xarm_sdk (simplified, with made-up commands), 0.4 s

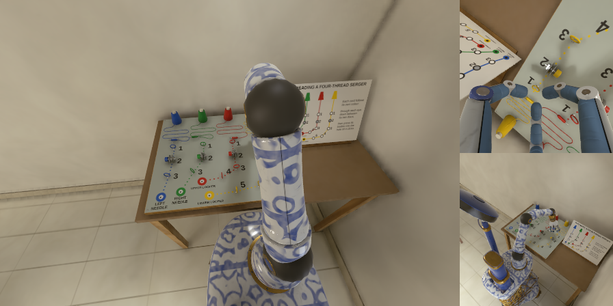R 538 -81 908, 3 -31 -95, -6 95 -31, 25, tips 0 -24 133, 16 9 133, -16 9 133. Base. Head -7 51. Camera 15 142 1429, 62 -7 -78, -11 -99 0
arm.set_servo_cartesian([538.4, -81.0, 908.1, -161.8, 0.6, -176.0])
arm.set_gripper_position(149)
arm.move_thumb(0.0, -23.7, 132.9)
arm.move_index(16.4, 9.4, 133.0)
arm.move_middle(-16.4, 9.3, 133.0)
base.move(0.0, 0.0, 0.0)
head.move(-6.6, 51.4)

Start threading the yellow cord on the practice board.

arm.set_servo_cartesian([571.5, -87.6, 898.1, -157.5, 1.0, -175.0])
arm.set_gripper_position(121)
arm.move_thumb(0.0, -19.9, 131.8)
arm.move_index(13.8, 8.0, 131.7)
arm.move_middle(-13.9, 8.0, 131.7)
base.move(0.0, -0.1, 0.0)
